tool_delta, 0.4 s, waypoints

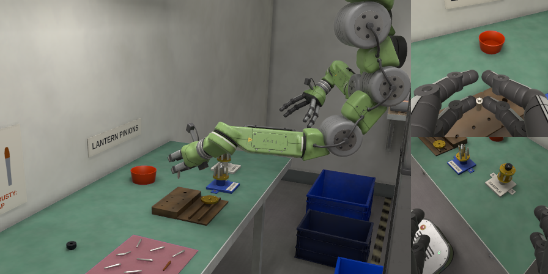R 366 390 1720, -68 68 -29, -46 -8 88, 126, tips 18 -74 147, 18 74 147, -18 74 147, -18 -74 147. L -76 457 1317, -55 52 65, 77 0 64, 3, tips 18 10 147, 18 -9 146, -18 -11 147, -18 11 147. Base. Camera 1407, 1 27 96, 100 -2 0

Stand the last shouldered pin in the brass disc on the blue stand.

R500500500500500500500 L518590526497500502501t500500500i500500500m500503499r500498499
